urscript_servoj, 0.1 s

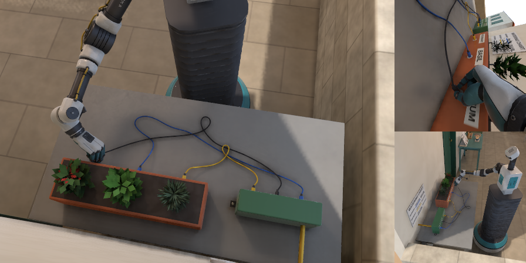R joints 22 44 56 85 -60 -116, 511 -533 858, 54 -22 -81, 39 92 1, 0, tips 16 36 124, 16 59 125, 7 45 63, -10 43 56, -22 42 51. Torso joints 429. Base. Camera 924 -144 2075, -36 2 -93, 16 99 -4
servoj([0.3892, 0.7692, 0.9732, 1.4758, -1.0427, -2.0287])
rq_move(254)
set_thumb([0.016, 0.036, 0.124])
set_index([0.016, 0.059, 0.125])
set_middle([0.007, 0.045, 0.063])
set_ring([-0.010, 0.043, 0.056])
set_little([-0.022, 0.042, 0.051])
set_torso([0.429])
set_base([0.000, 0.000, 0.0000])

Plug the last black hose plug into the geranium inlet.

servoj([0.3646, 0.7740, 0.9821, 1.5329, -0.9799, -2.0992])
set_thumb([0.016, 0.053, 0.118])
set_index([0.019, 0.042, 0.119])
set_little([-0.022, 0.042, 0.050])
set_base([0.000, 0.000, 0.0001])
